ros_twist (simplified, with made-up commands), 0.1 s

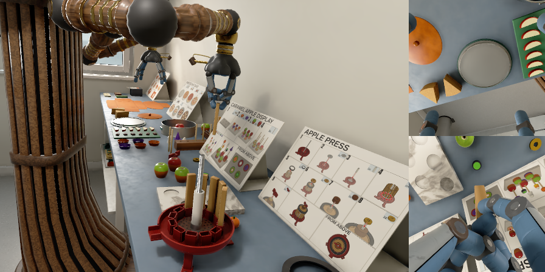R 583 -202 303, -2 0 -100, 82 58 -2, 0, tips 0 34 119, 18 -2 179, -2 18 180, 18 0 147. L 216 601 287, 0 0 -100, 71 -71 0, 195, tips 0 110 179, 110 0 179, 0 -110 179, -110 0 179. Base. Camera 495 -1229 479, 5 96 -28, 100 -2 9

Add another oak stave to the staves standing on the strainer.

right_twist: {linear: {x: -0.012, y: -0.235, z: 0.019}, angular: {x: -0.02, y: 0.01, z: -0.27}}
right_gripper: {position: 0.000}
right_thumb: {thumb_x: 0.000, thumb_y: 0.000, thumb_z: 0.000}
right_index: {index_x: 0.000, index_y: 0.000, index_z: 0.000}
right_middle: {middle_x: 0.000, middle_y: 0.000, middle_z: 0.000}
right_ring: {ring_x: 0.000, ring_y: 0.000, ring_z: 0.000}
left_twist: {linear: {x: -0.002, y: -0.005, z: 0.003}, angular: {x: 0.00, y: 0.00, z: 0.00}}
left_gripper: {position: 0.195}
left_thumb: {thumb_x: 0.000, thumb_y: 0.000, thumb_z: 0.000}
left_index: {index_x: 0.000, index_y: 0.000, index_z: 0.000}
left_middle: {middle_x: 0.000, middle_y: 0.000, middle_z: 0.000}
left_ring: {ring_x: 0.000, ring_y: 0.000, ring_z: 0.000}
cmd_vel: {linear: {x: 0.000, y: 0.000}, angular: {z: 0.00}}
